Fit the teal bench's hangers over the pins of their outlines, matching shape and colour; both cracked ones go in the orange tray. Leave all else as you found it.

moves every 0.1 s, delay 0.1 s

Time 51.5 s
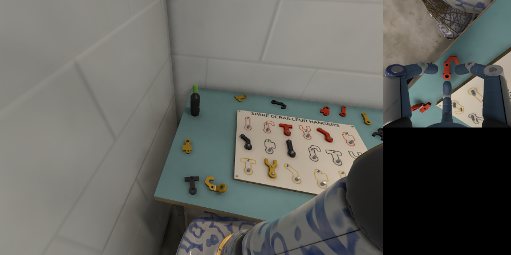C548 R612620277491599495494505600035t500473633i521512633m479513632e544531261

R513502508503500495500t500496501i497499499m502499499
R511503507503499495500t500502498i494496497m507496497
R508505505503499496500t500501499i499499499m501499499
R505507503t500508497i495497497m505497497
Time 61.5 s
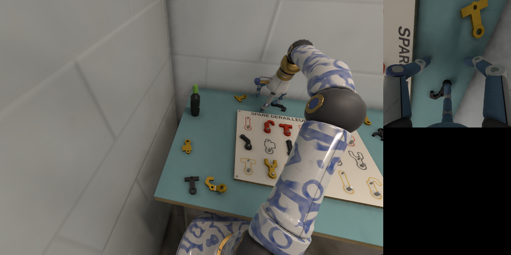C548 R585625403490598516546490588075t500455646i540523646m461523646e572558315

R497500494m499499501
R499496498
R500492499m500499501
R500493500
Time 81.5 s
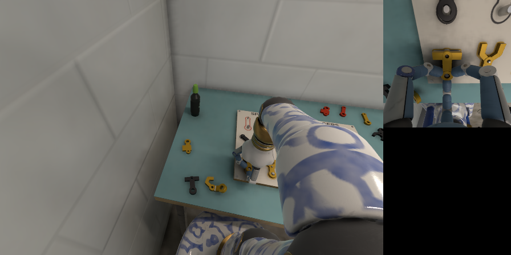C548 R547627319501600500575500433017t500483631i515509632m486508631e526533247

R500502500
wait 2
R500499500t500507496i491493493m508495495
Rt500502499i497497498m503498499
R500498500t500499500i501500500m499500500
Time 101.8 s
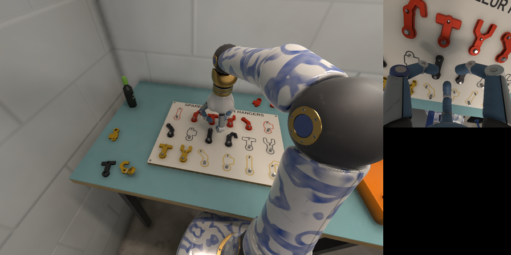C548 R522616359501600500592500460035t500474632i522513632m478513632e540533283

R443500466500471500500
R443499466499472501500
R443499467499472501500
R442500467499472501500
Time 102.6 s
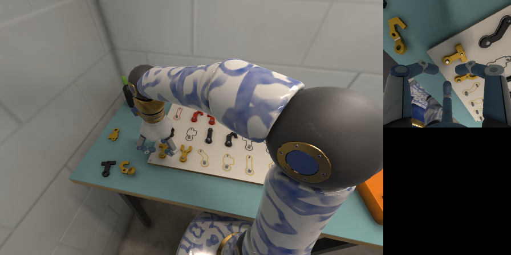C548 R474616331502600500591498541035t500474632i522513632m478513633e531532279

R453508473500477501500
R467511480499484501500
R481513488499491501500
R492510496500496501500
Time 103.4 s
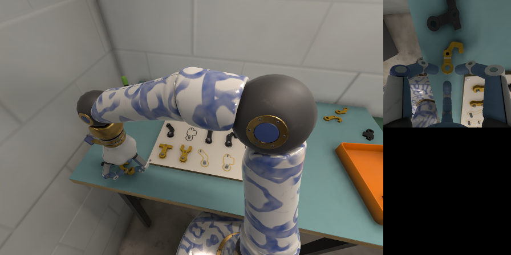C548 R453622319501600501571499571035t500474632i522513632m478513633e525537290

R500504501
R501508500500501500500
R501510500
R501510500500501500500
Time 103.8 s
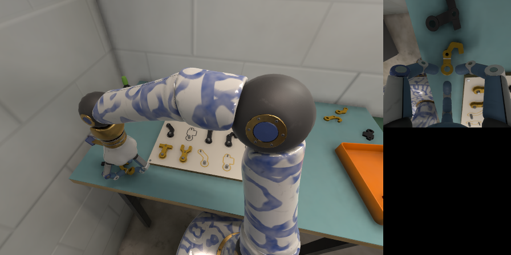C548 R453623319501600501571499570035t500474632i522513632m478513633e525537291

R500508500
R500506500
R500503500
hold
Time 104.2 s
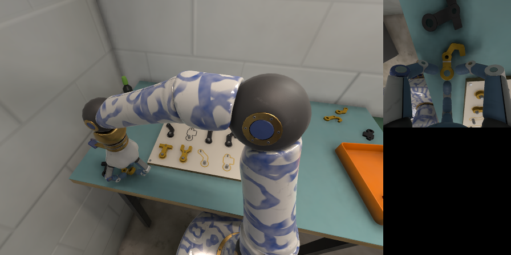C548 R453627319501600501572499570035t500474632i522513632m478513633e524537292

R500500500
hold
Rt500503500i498499500m502498500
Rt500505500i496498500m504497500
Rm504497500
Rt500504500i496498500m505498500
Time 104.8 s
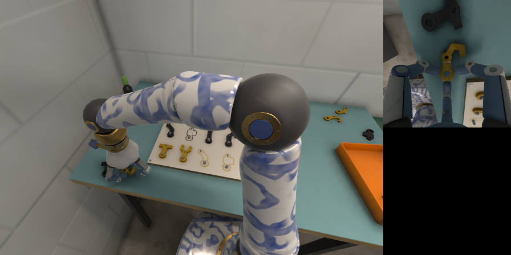C548 R453627319501600501572499570032t500476632i521512632m479512633e524537292

Ri496498500m505498500
Rt500503500i496498500m505498500
Rt500503500i501500500m501500500
Rt500500499i497498498m503498497
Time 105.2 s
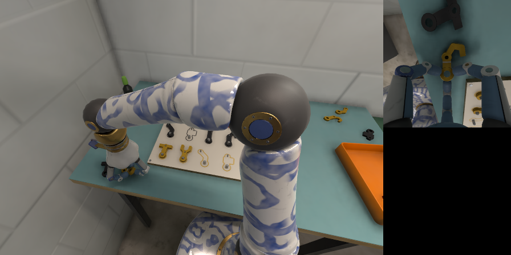C548 R453627319501600501572499570023t500480632i517510633m484510633e524537292

Rt500502498i494496496m507496495
Rt500504496i490494494m510494493
R500499500t500505497i491496495m509495495
R500492500m508496495
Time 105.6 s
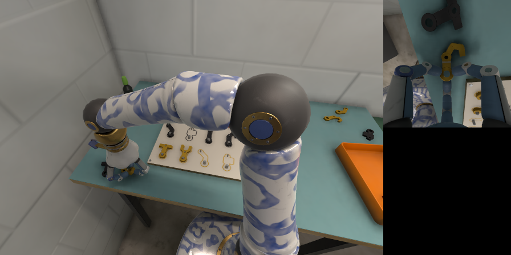C548 R453627319501600501572499570021t500480632i516509632m485509632e524537292

R502483500
R512474501
R526469504500501500500t500504498i495497498m504498498
R544473506t500502499i498498499m501499500
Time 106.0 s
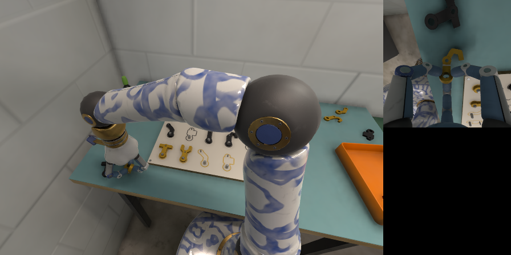C548 R455621319501600501572499570016t500481631i513508630m488507630e527536288

R558481507i497499498m504499498
R566490507t500501499i496499497
R569496507500501499500m505498497
R568500506t500504499i493497497m507497497
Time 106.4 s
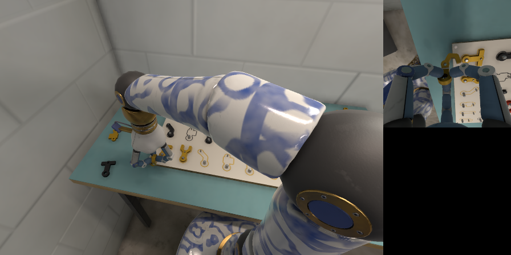C548 R477613322500600500572500569013t500484630i513506630m488506630e532531265

R570500506
R571500505
R570500504500501499500i494500498m508497496
R569500503i494500497m507498496
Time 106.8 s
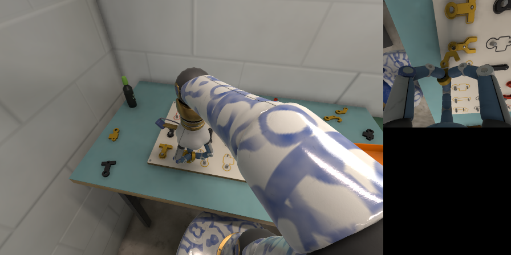C548 R505612324500600500573500569010t500487629i512504629m488505631e530532249

R570500502m507498496
R570501502
R570501501500501498500
R570501500
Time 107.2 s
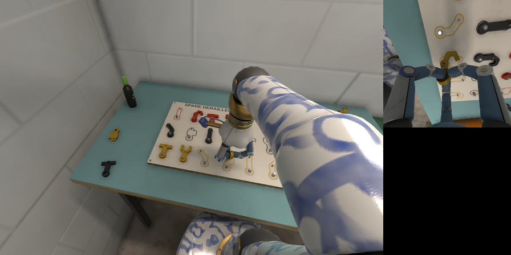C548 R534612325499600500573501568009t500488629i512504630m488505631e531532246

R571501499
R570501499
R570500499499501498500
R571500498
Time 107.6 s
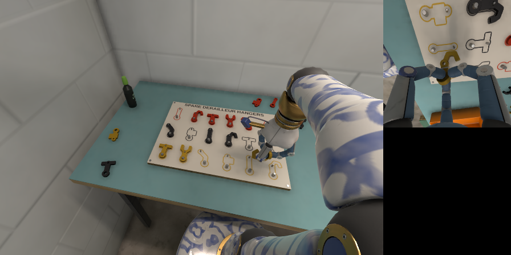C548 R562612324499600501574501567009t500488629i512504630m488505631e533531251

R572501496
R569501495500501499500
R569501495
R571501495
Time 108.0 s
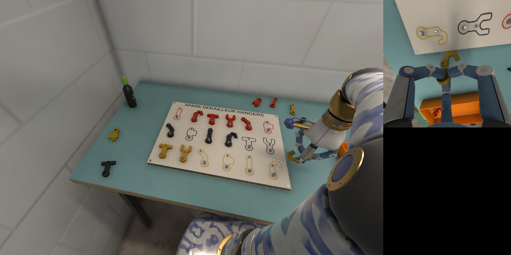C548 R590612323499600500575501566009t500488629i512504630m488505631e541530263

R571501494500501498500
R570501492
R570502492
R569505492
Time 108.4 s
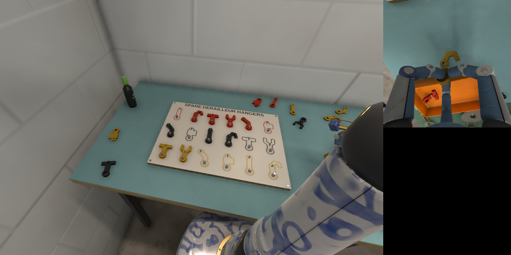C548 R619612320499600501576501565009t500488629i512504630m488505631e554533276

R567509491499501499500
R556516492
R540522494t500500501i496499499m508496494
R522524497t500503500i496498499m507496495
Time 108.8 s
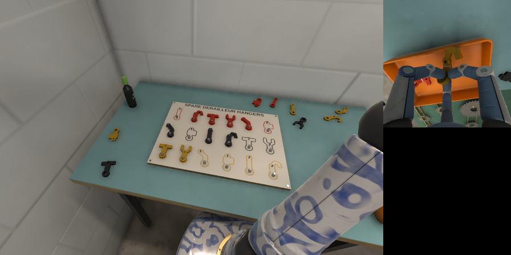C548 R645615317498600500576501565007t500487628i509505628m490505631e571542287

R508522499
R501517500i496498498m506496496
R500511500
R500509500t500502500i497497499m507495494
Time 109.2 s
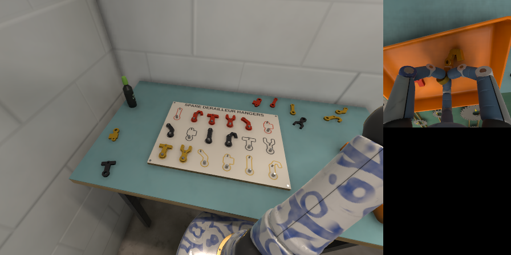C548 R651623316499600500576501565007t500488629i509504629m490505631e577545290

Rm508495494
R499506502i498497501m509494493
hold
Ri499499503m510494492
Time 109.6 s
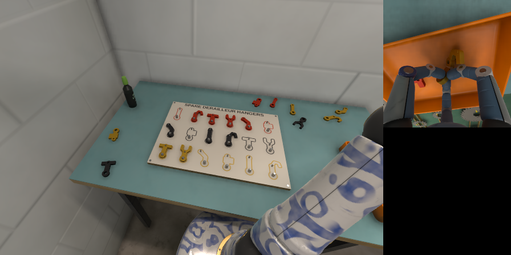C548 R651625316499600500576500565007t500487629i508503627m488505633e577545290

hold
Rt500503499i500500502m507495494
Rt500501499i500500501m502498498
R499501501t500500499i500501500m499500500
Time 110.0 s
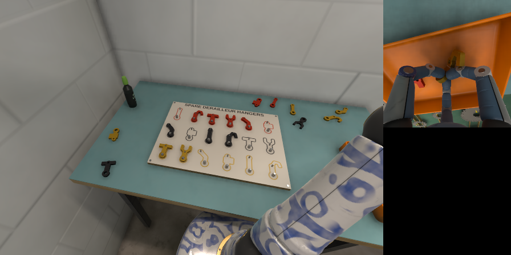C548 R651625316499600500576500565007t500486630i508502627m489505632e577545290

Rt500499500i501501500m498501500
R500500501t500498500i502502500m498501500
R500499501t500497500i504502500m498501499
R500498500t500493501i507504502m494504500
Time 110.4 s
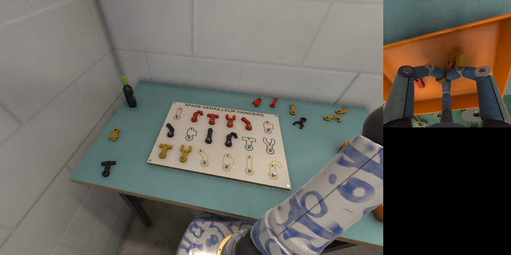C548 R651625316499600500576500565009t500485630i508503627m487506633e577545290

R500496500t500489502i512508504m490507500
R500493500t500491502i511508505
R500489500i509507504
R500484500
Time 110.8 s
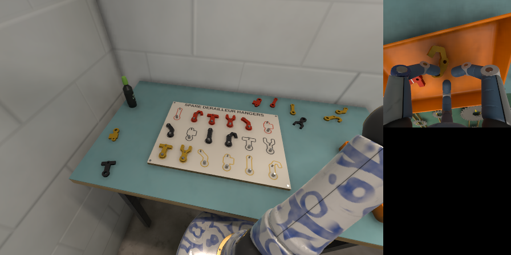C548 R651623316499600500576500565030t500475632i518509630m479512633e576545290

R500479500i503502501
R500477500
R500479500
R500484500
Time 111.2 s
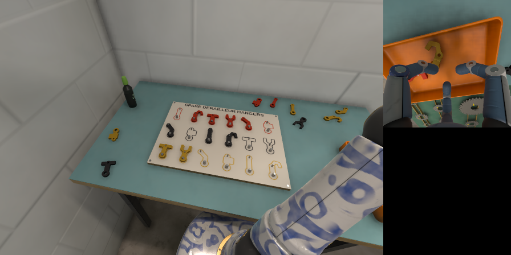C548 R651615316500600500576500565037t500473632i523513632m476513633e575544289

R500491500
hold
hold
hold
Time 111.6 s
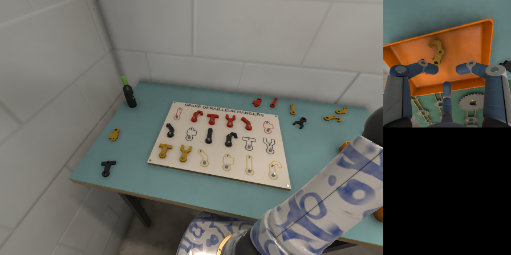C548 R651611316500600500576501565038t500473632i523513632m476513633e575544288

R496500508500496500500t500501500i499499500m502499500
R491500518500492500500t500503499i497498499m504498498
R484500533500485500500t500503500i498499500m502499500
R478500545500478500500t500501500m502499499
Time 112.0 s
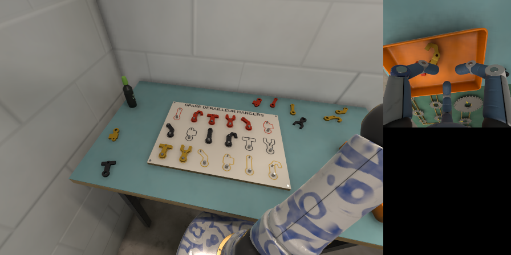C548 R648611321500600500571501570034t500475632i522512632m478512632e574544289

R473501556500473500500t500503499i496498498m504498498
R471501560500471500500t500499500i500500501m501500500
R470500562500470500500t500502499i497498499m503498499
R469501563501470500500t500500501i500500501m500500501
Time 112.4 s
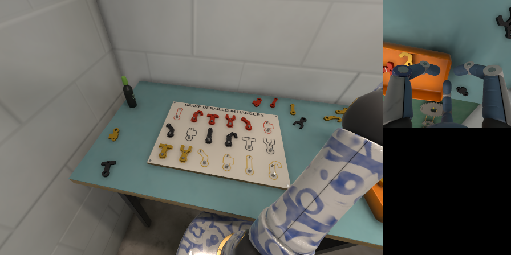C548 R637611345500600499538501592030t500477632i520511632m481511631e572545296

R469503562501470500500t500501500i498499499m502499500
R470507560500471500500t500500501i500500501m499501501
R474517554500474500500
R479526544501479500500m499501501
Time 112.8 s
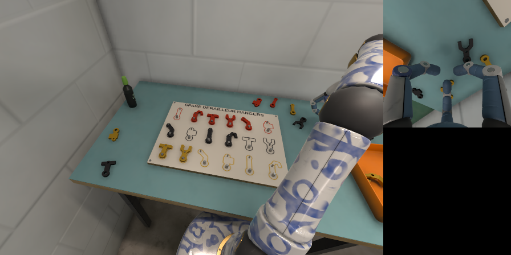C548 R625613370501600498497502600028t500477632i519511632m481511632e572552307

R487527528501486500500
R494523513501494500500
R498514503
R500507500
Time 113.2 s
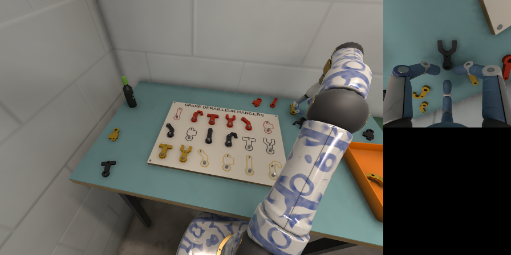C548 R620624380500600499480501598029t500477632i519511633m481511632e573559315

hold
hold
hold
R500504499
R500509499
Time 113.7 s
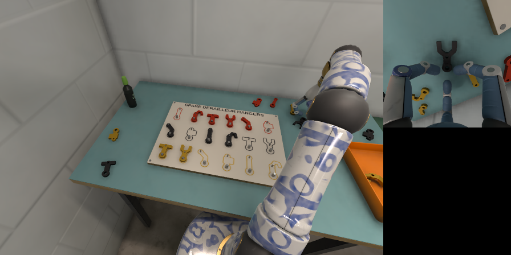C548 R620625380500600499480501598029t500477632i519511633m481511632e573559315

R500512499
R500513499
R499511499
R499508500
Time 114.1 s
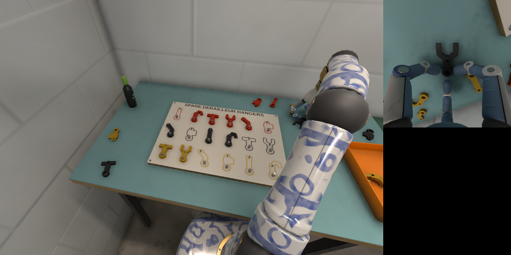C548 R620629380500600499480501598029t500477632i519511633m481511632e573559315

R500503500
hold
Ri501501500
hold
Rt500503500i498499500m502498500
Rt500505500i496498500m504497500
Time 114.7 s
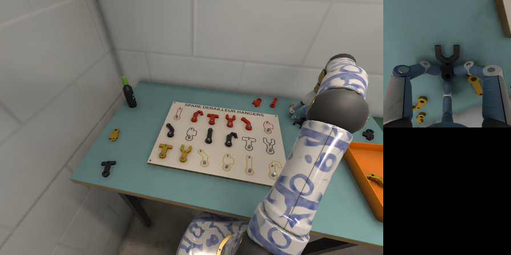C548 R620631380500600499480501598029t500477632i519511632m481512632e573559315

hold
Rt500504500i496498500m504498500
Rt500503500i496498500m504498500
Rt500500499i498499499m502499499
Rt500503497i493496495m507496495
Rt500507494i488493491m512493491
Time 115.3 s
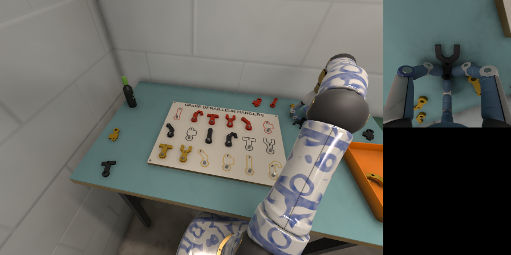C548 R620631380501600500480501598020t500482633i516509633m485509633e573559315

R500499500t500509494i487493490m513493490
R500491500i488493492m512494492
R498483499500502500500
R492474493500511500500t500505497i492495495m507496495
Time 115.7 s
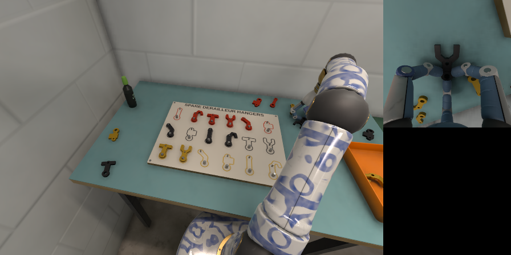C548 R620630380500600499480501598018t500483631i515508631m486508631e573559315

R484470486500523500500
R475473479500536500500m508495495
R469481474500545501500t500507496i490494493m509495494
R466489471500550501500t500508495i489493492m511494493
